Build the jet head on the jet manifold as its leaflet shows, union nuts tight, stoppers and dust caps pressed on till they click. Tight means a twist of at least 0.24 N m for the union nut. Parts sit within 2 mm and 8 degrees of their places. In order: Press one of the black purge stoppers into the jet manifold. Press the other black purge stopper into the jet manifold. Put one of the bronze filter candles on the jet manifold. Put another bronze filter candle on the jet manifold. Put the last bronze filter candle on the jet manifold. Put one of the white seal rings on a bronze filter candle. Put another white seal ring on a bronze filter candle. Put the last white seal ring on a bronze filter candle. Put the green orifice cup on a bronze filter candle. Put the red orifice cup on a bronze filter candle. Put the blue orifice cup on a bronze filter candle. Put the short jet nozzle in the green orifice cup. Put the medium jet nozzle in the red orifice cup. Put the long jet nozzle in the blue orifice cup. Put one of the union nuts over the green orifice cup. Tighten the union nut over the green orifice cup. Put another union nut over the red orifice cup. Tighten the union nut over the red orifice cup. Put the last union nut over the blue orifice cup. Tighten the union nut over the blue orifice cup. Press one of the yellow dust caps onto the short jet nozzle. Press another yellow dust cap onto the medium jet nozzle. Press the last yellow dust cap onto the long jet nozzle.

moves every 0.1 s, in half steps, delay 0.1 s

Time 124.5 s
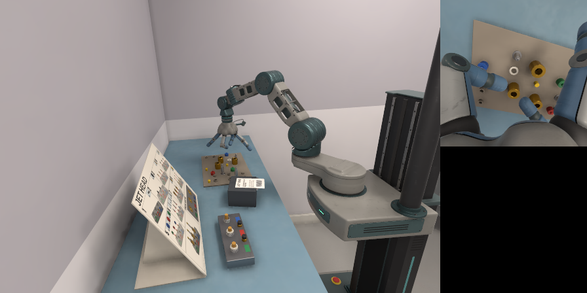C521 R505624563500600500459500409033t500474627i624500638m500526627r376500638e551531514

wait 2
R499500498
hold
R499500498
hold
R499500498500498500500
hold
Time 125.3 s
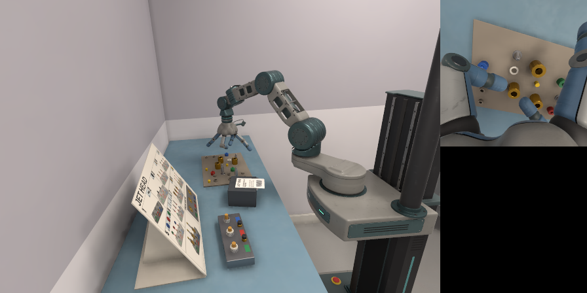C521 R505624563500600500459500409033t500474627i624500638m500526627r376500638e551531514

hold
R500516500501504502500
R500534500501506502500
R500550500501506504500
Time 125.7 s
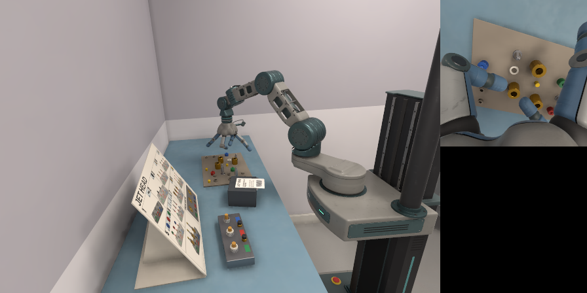C521 R505625562499600500459500409033t500474627i624500638m500526627r376500638e551531514

R500556500501506504500
R503552500
R502544499501502502500
R500532500
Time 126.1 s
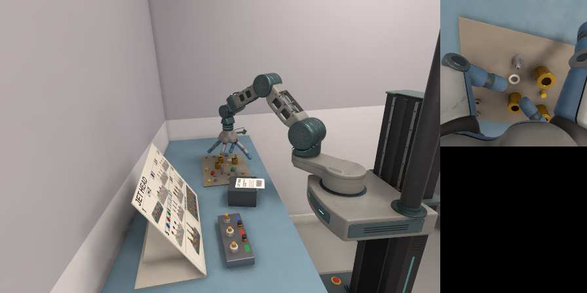C521 R505636563498600501455500411033t500474627i624500638m500526627r376500638e549534517

R500522500
R500514500500498500500
R500512500500496500500
R500510500500496500500
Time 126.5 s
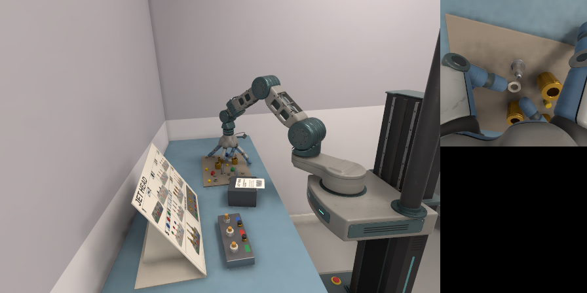C521 R505641563497600501455500411033t500474627i624500638m500526627r376500638e548536518

R500510500500496500500
R500510500500496500500
R499510498500494500500i499500501
hold
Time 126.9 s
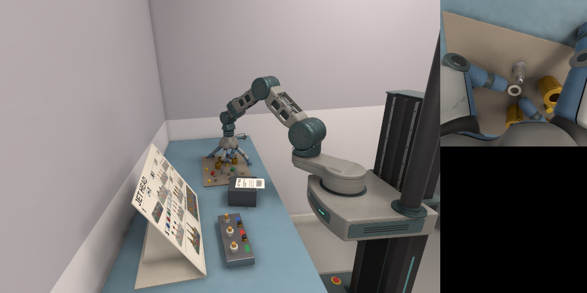C521 R505643563497600501458500409033t500474627i625500637m500526627r376500638e548537519

R497508497i496500504
hold
Ri498500502
Ri498500502r501500500
Rt500505500m500495500
hold
Rt500505500i498500502m500495500
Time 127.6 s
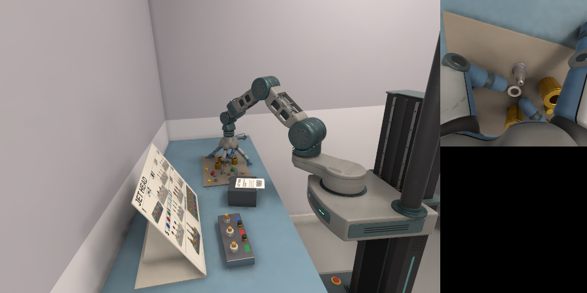C521 R505643563497600501458500409031t500475627i626500636m500525627r375500637e548537519

Rt500505500m500495500
Rt500505500m500495500
Rt500505500m500495500
Rt500505500m500495500
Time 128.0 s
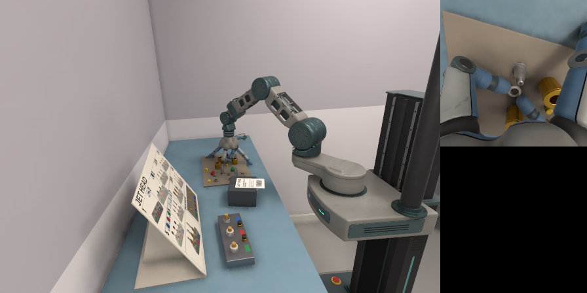C521 R505643563496600501459500409018t500482628i626500636m500519627r375500637e548537519

Rt500505500m500495500
Rt500500499m500499499
Rt500501498i495500504m500497497r502500502
Rt500502497i494500506m500496496r506500506
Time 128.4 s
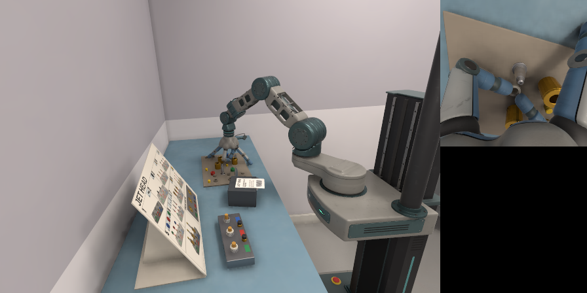C521 R505643563497600501459500409013t500485628i626500636m500517628r375500638e548537519

Rr507500507
hold
Rr508500506
Ri493500507r508500506
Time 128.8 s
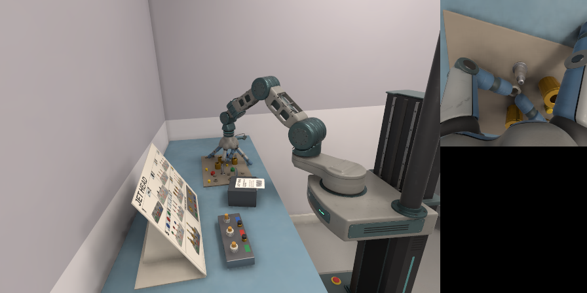C521 R505643563496600502459500409013t500484627i626500636m500516628r377500639e548537519

hold
Rr507500506
hold
R500506497
R500504497
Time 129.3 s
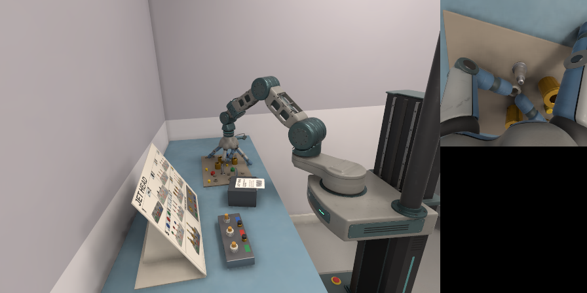C521 R505643563497600501459500409013t500484627i625500637m500516628r376500638e547537519

R499502498i493500507r507500506
R499502498
R499500498i492500506
R499500498
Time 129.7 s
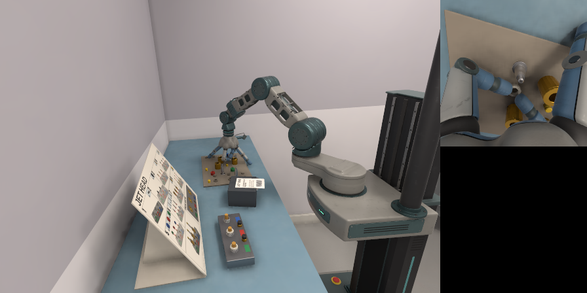C521 R505642563497600501459500409013t500484627i622500640m500516628r377500639e548537519

R500500497i493500506r507500505
R499498498
R500492500i493500505r507500505
R500486500i493500505r507500505
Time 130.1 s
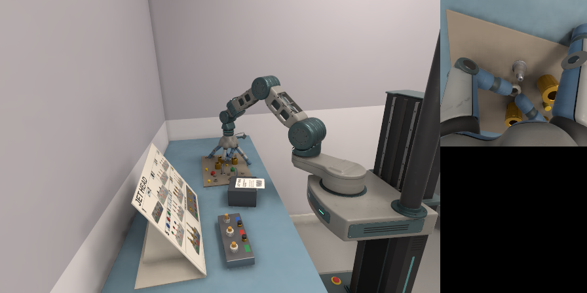C521 R505642563497600501460500409013t500484627i619500643m500516628r381500642e548537518

R502482499t500502499i494500505r506500504
R502480499i493500505m500498498r504500503
R500486500i495500503
Ri501500499
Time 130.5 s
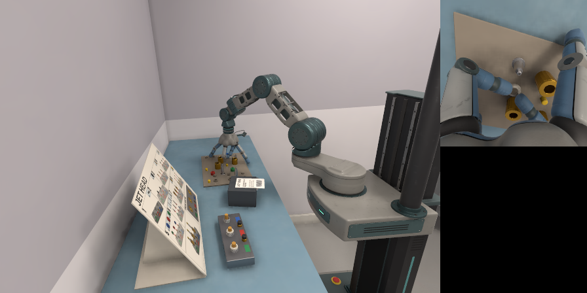C521 R505638562497600501460500408013t500484628i611500649m500516628r388500647e549535517

Ri502500499r501500501
hold
hold
R500482500t500501499i503500497
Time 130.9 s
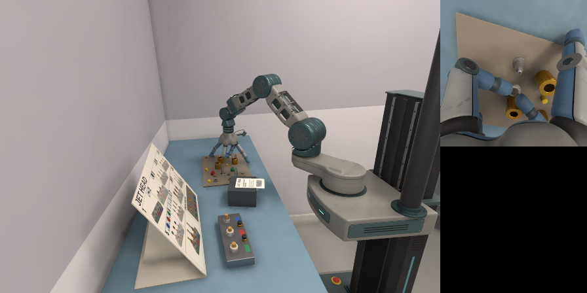C521 R505638563497600501460500408013t500484628i612500648m500517628r389500648e549535517

R500462500i505500496
R500444497
R498438489
R496442464500504500500i502500498r499500499
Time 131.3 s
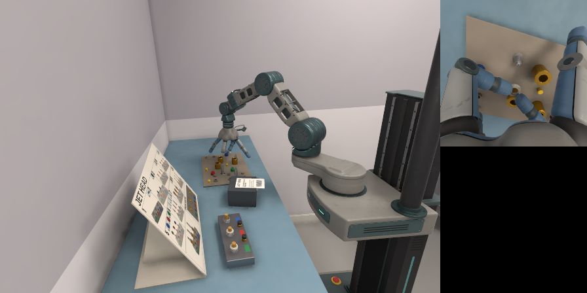C521 R505629562497600501460500409013t500484628i616500645m500516627r389500648e551532515

R495454436499506498500r498500499
R496466409499508498500
R494478395499508498500i501500499r498500499
R493486387499508498500r498500499
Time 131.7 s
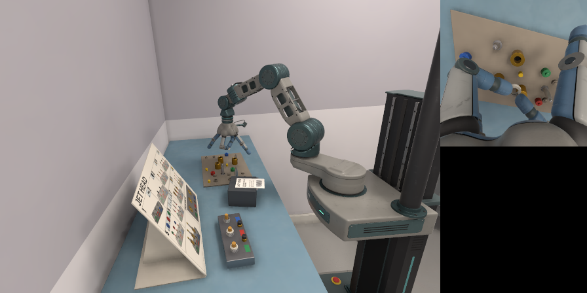C521 R504620547497600501455500411013t500484628i617500644m500516627r387500647e554524505

R493492387499508498500i502500499e517474440
R495496386499508498500m500498499
R496498388499510498500r499500499
R493500385497510497500
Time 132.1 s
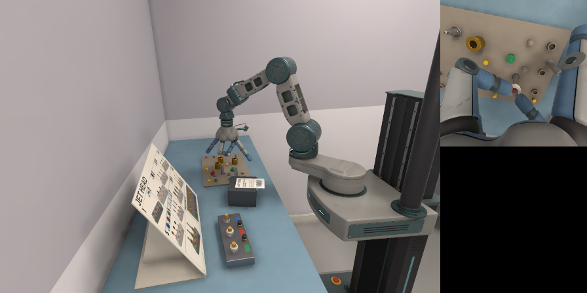C521 R503618523497600502450500414013t500484628i618500643m500516628r385500646e557518491

R492500386497508497500
R493500387499508498500
R495500386497508500500
R495500386497508500500
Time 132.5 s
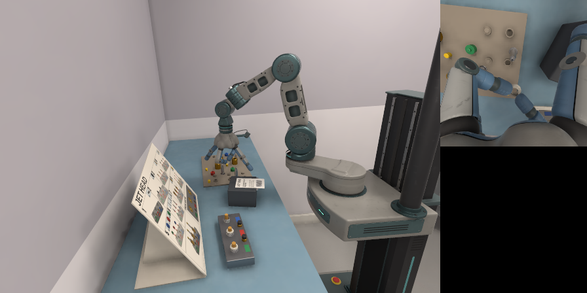C521 R501618499498600502444500417013t500484628i619500643m500517628r385500645e560515479

R493500387499508498500
R493498387499510498500
R493498387499510498500
R493500387499508498500
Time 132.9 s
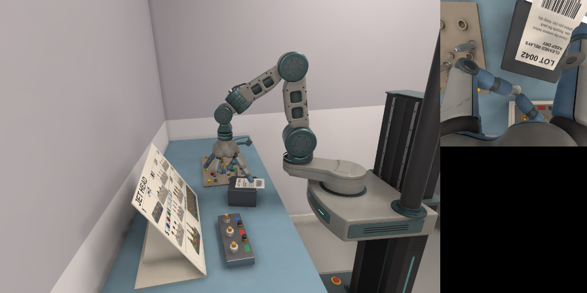C521 R500618475499600501438500422013t500484628i619500643m500517628r385500645e561513469

R493502387499508498500
R495502386497508500500
R493502387497508500500
R494502389499508498500
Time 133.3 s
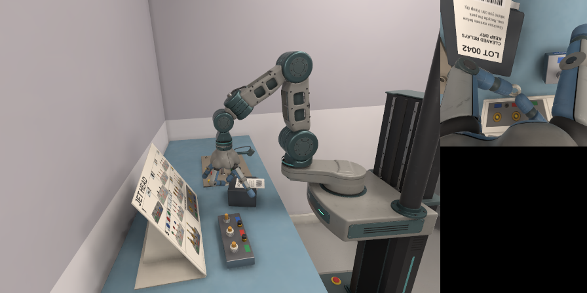C521 R499618451499600501433500426013t500484628i619500643m500517628r385500645e560513459

R494506395499508498500
R495506417499506498500
R496506443498504501500
R498510457498504501500
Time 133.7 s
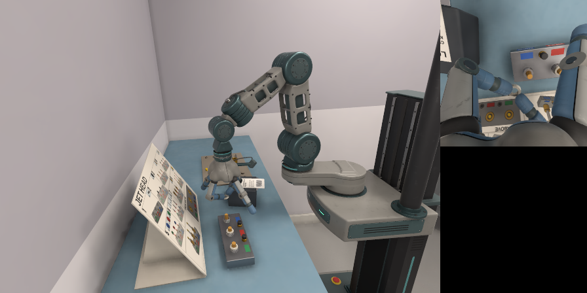C521 R498620431500600501429501430013t500484628i619500643m500517628r385500645e555514449

R499512462
R498510473
R498506489
R500502497
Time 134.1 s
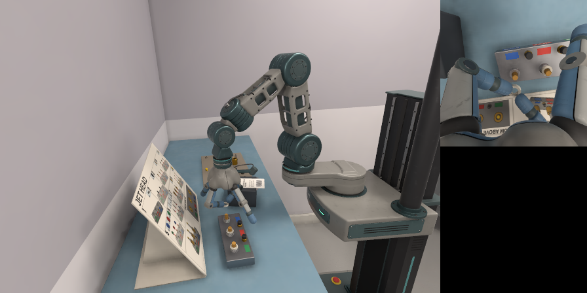C521 R498622424500600500428500431013t500484628i619500643m500517628r385500645e553514445

hold
hold
R500500500
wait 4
R501500502
hold
hold
hold
R502516499
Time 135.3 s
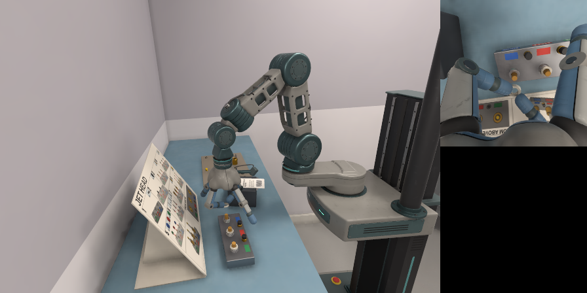C521 R498622424500600500428500431013t500484628i619500643m500516628r385500645e552514445

R503530500
R502532499
R500524500
R501518502
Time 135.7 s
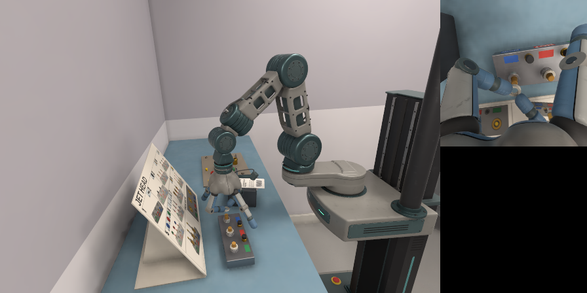C521 R498627424500600500428500431013t500484628i619500643m500516628r385500645e550515443

R500514500
R500508500
hold
hold
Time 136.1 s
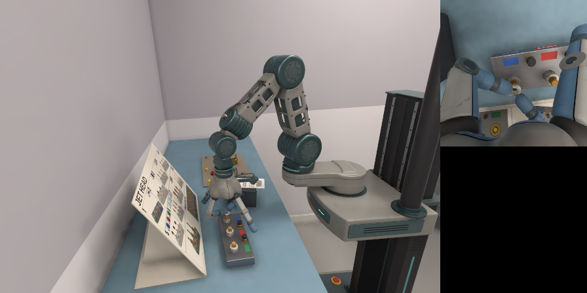C521 R498630424500600500428500431013t500484628i619500643m500516628r385500645e548515443

R500502500
R500504500
R500506500
R500506500
R500506500
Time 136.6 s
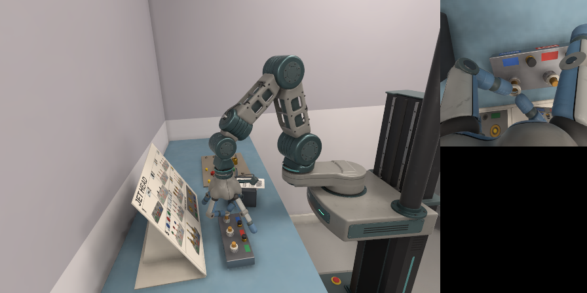C521 R498631424500600500428500431013t500484628i619500643m500516628r385500645e547516442

R500506500
hold
hold
hold
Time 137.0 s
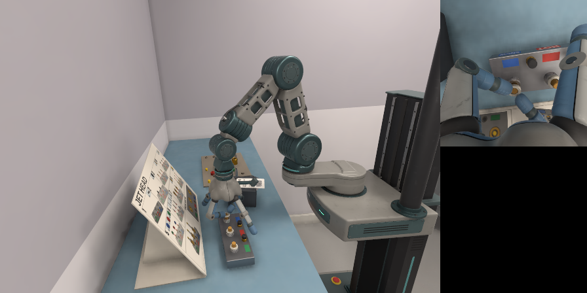C521 R498632424500600500428500431013t500484628i619500643m500516628r385500645e546516442

R500504500
R500508500
R500510500
R500508500
R500508500
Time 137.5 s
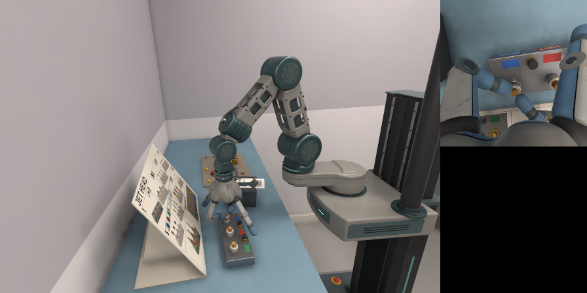C521 R498633424500600500428500431013t500484628i619500643m500516628r385500645e545516442

R500508500
hold
hold
hold
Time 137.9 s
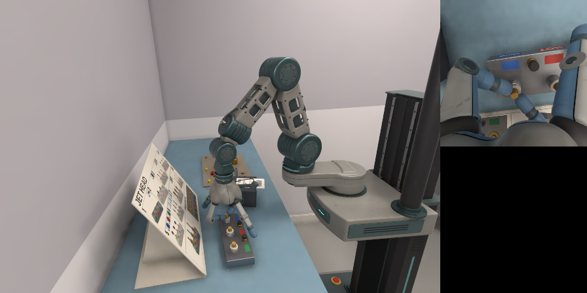C521 R498635424500600500428500431013t500484628i619500643m500516628r385500645e544517441

Rt500501500m500499499
Rt500501500m500500501
Rt500498500m500502500
Rt500495500m500505500
Rt500489500i502500499m500510500r498500498
Rt500491500i503500497m500508500r495500496
Ri504500496r493500495
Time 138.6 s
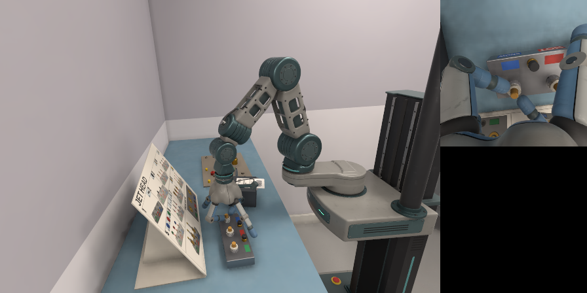C521 R498635424500600500428500431026t500477628i619500643m500523628r384500645e544517441

Rr494500495
Ri503500497r496500496
hold
hold
R500490500r499500499
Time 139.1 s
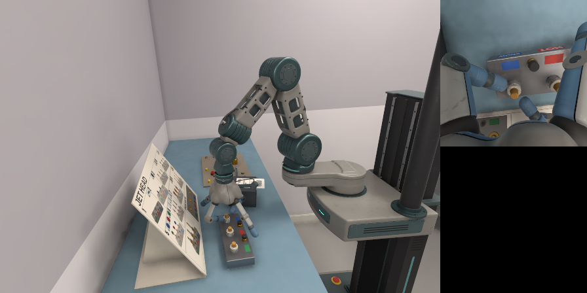C521 R498635424500600500428500431033t500474628i624500639m500526628r377500639e544517441

R500478500
R500462500
R500448503
R500430506
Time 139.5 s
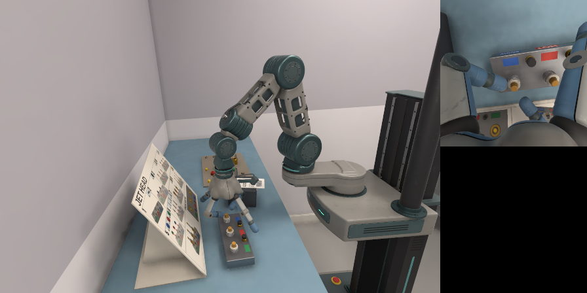C521 R498629424500600500428500431033t500474628i624500638m500526628r376500638e547515442

R501420510
R501428520
R503448531
R504472541
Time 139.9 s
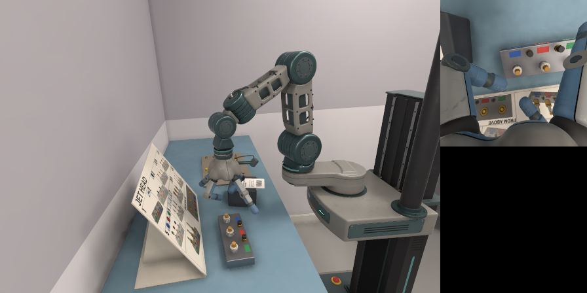C521 R498614427499600500428499431033t500474628i624500638m500526628r376500638e557513447

R505492546
R504504539
R502506527
R500504513
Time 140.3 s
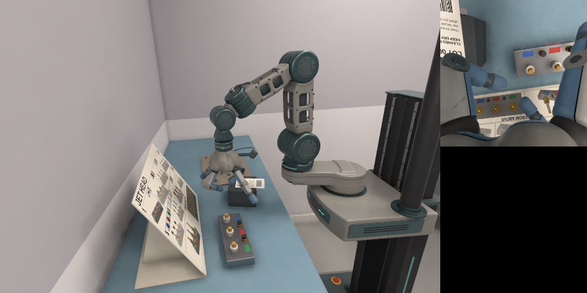C521 R499612435500600500428500431033t500474628i624500638m500526628r376500638e561513451

hold
R500502500
hold
R500500500
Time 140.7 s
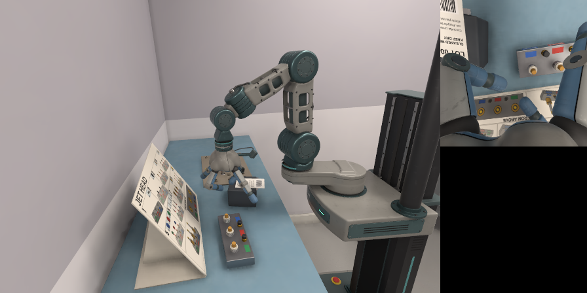C521 R499612436500600500428500431033t500474628i624500638m500526628r376500638e561513452

Rt500498503i499500501m500502503r501500501
Rt500485519i492500507m500515519r508500507
Rt500465529i481500514m500540530r519500514
Rt500445526i474500517m500556527r526500517
Rt500451513i476500514m500549514r524500514
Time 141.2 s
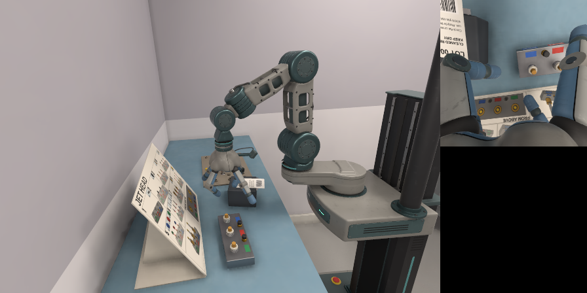C521 R499612436500600500428500431079t500450652i613500647m500548651r387500647e561513452

Rt500470502
Rt500486498m500517498
Rt500494498i497500501m500509498r503500501
hold
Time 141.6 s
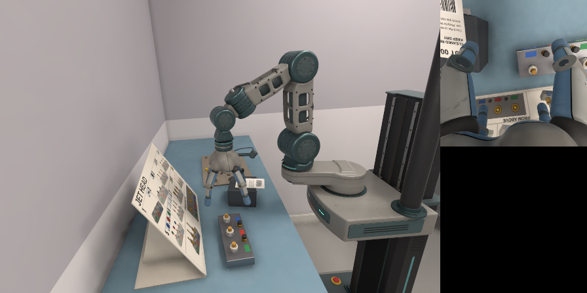C521 R499612436500600500428500431160t500409658i594500658m500590659r406500658e561513452

R502500511500498500500t500511500i488500500m500490500r512500500
R503500534500492500500t500512500m500489500
R505498561500486500500t500511499i490500499m500489499r511500499
R508498583500480500500t500510499i490500499m500491499r510500499
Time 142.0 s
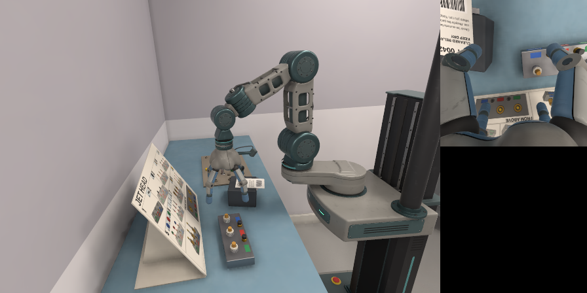C521 R500612441500600500431500428146t500418658i584500658m500583658r416500658e562513453

R510500597500476500500t500511499i490500499m500490499r510500499
R510500604500474500500t500512500i489500500m500488500r511500500
R512500609500474500500t500513500i488500500m500488500r512500500
R512500609502474499500t500513500i488500500m500488500r512500500
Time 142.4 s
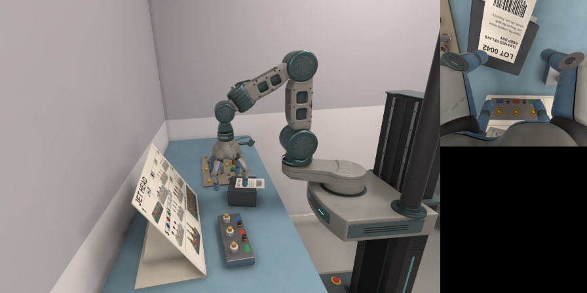C521 R502612462500600499445499417122t500431657i572500657m500572657r428500657e565513462

R510500607502474499500t500513500i488500500m500488500r512500500
R510500607500474500500t500512500i488500500m500488500r512500500
R510500607501474502500t500512500i488500500m500488500r512500500
R512500609501474502500t500512500i488500500m500488500r512500500
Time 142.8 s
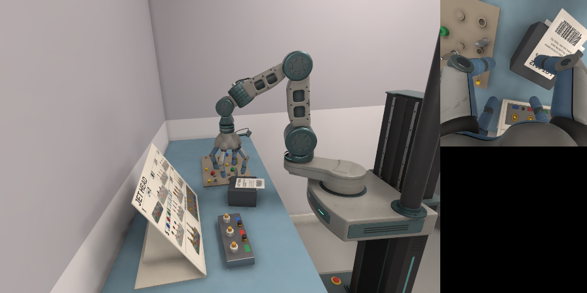C521 R504612485500600499462499407092t500446657i559500658m500558658r442500658e566513471

R510500607503474500500t500512500i488500500m500488500r512500500
R510502607502474499500t500512500i488500500m500488500r512500500
R512504606500474500500t500512500i488500500m500488500r512500500
R510504604501476502500t500512500i488500500m500488500r512500500
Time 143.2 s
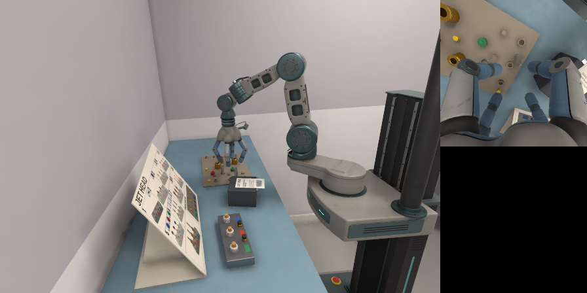C521 R506613508501600499481499402064t500461657i545500658m500544658r455500658e564514481

R508506593501478502500t500511500i488500500m500488500r512500500
R507510579501482502500t500505500i488500500m500488500r512500500
R505512559501486502500t500502500i492500500m500496500r508500500
R504512536503490500500t500503500i497500499m500497499r503500499
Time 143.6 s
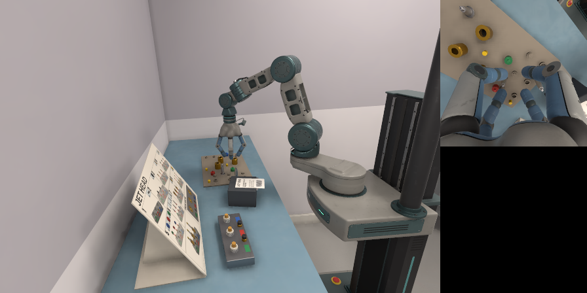C521 R508614527500600499496499400039t500472657i531500658m500531658r469500658e562517491

R502510517t500502500i496500500m500496500r504500500
R500506506t500502499i496500499m500495499r503500499
Rt500501500i497500500m500496500r503500500
R500500500500500500500t500502499i498500499m500498499r502500499
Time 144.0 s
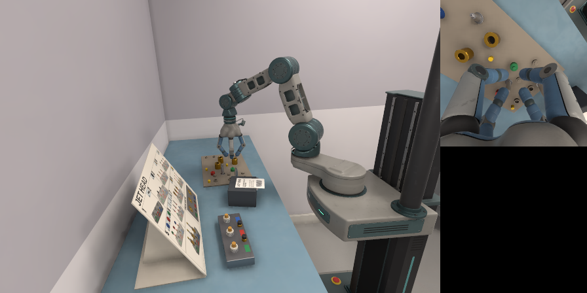C521 R508616530500600500499500400033t500475657i527500657m500527657r473500657e561518494

Rt500499500i501500500m500501500r499500500
R500502500t500501499i497500499m500498499r502500499
R502522499t500500501i499500500
R502544499t500501500i498500499
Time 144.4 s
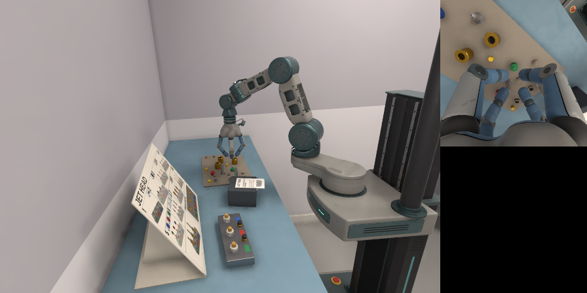C521 R508617530500600500499500400031t500475656i525500657m500526657r474500657e561518494

R500562500i499500500
R500566500t500499500i501500501m500501501r499500501
R502558499
R500544500
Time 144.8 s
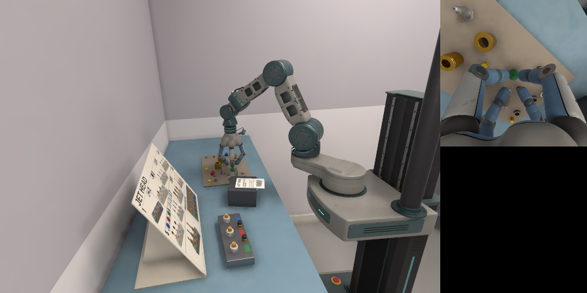C521 R508630530501600500499500400030t500475657i525500657m500525657r475500657e556520497

R500530500
R500520500
R500510500
R500504500
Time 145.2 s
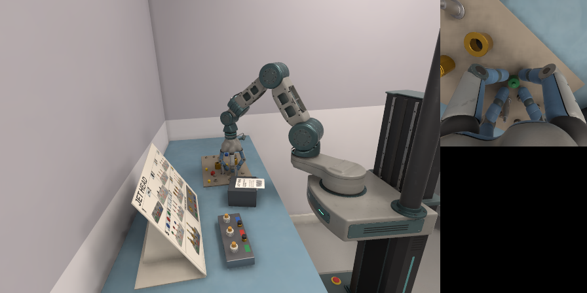C521 R508636530500600500499500400032t500475657i526500657m500526657r474500657e553523500

hold
hold
Rt500504500i495500500m500496500r504500500
hold
Ri495500500m500495500r504500500
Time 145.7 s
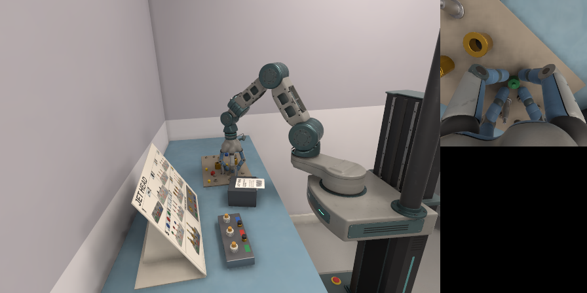C521 R508636530500600500499500400029t500476657i524500658m500524657r476500657e553523500

Rt500504500i495500500m500495500r504500500
Rt500504500i495500500m500495500r504500500
Rt500504500i495500500m500495500r504500500
Rt500499500i497500500m500500501r505500500
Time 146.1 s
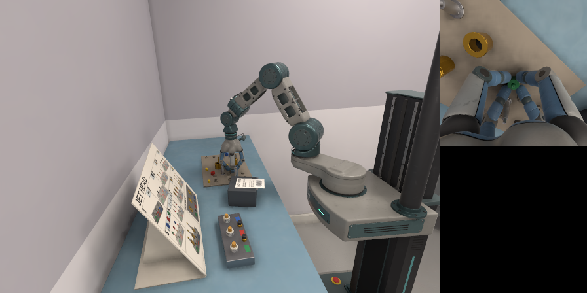C521 R508636530500600500499500400019t500481657i519500658m500519658r480500657e553523500

Rt500502499i496500498m500496498r503500498
Rt500506497i490500495m500490495r509500495
Rt500509496i486500493m500486493r512500493
Ri487500493
Rm500488494
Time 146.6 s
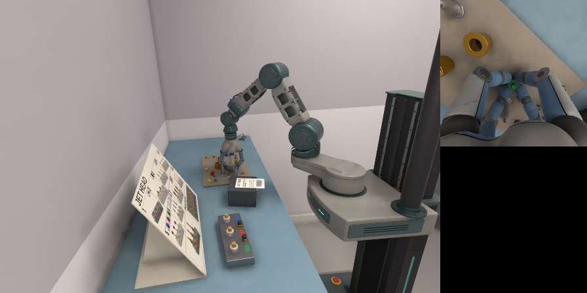C521 R508636530500600500499500400017t500482657i517500658m500518657r482500657e553523500

hold
Rt500507497
hold
hold
R499482498
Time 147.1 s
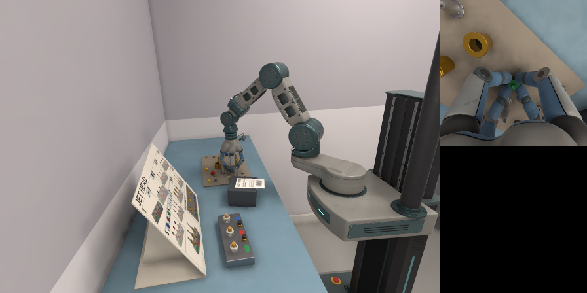C521 R508636530500600500499500400016t500482657i517500657m500517657r482500657e553523500

R499460496
R498436486500502500500
R499420472500504500500
R497420444500508500500t500508496i486500493m500486493r513500494
